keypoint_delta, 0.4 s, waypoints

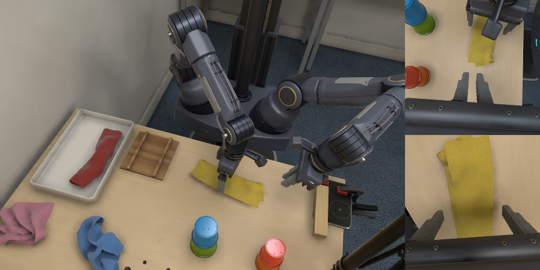R 137 941 629, 0 100 0, -45 0 -89, 104. L 281 817 538, -41 90 13, 31 0 95, 13. Base. Camera 988, 4 76 64, 100 -6 0

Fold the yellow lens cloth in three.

R499505500497499495502499504 L500500500 B500500500
